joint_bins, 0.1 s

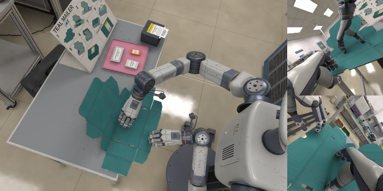R joints 56 35 -57 99 79 -68 -40, 539 -63 16, 18 2 -98, 3 100 2, 92, tips 15 -8 124, 21 98 125, 4 99 126, -12 100 122, -28 99 105. L joints 8 3 -69 123 -66 -100 59, 395 1 13, 56 17 -81, -77 -24 -59, 27, tips 15 -26 125, 21 -67 125, 4 -68 125, -12 -68 122, -27 -70 109. Torso joints 587. Base. Camera 435 289 994, 7 -44 -89, -95 -30 7

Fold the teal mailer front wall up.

128 128 128 128 128 128 128 237 128 128 128 128 128 128 128 128 128 128 128 128 128 128 128 130 128 130 124 130 132 130 71 128 128 128 128 128 128 128 128 128 128 128 128 128 128 128 128 128 128 128
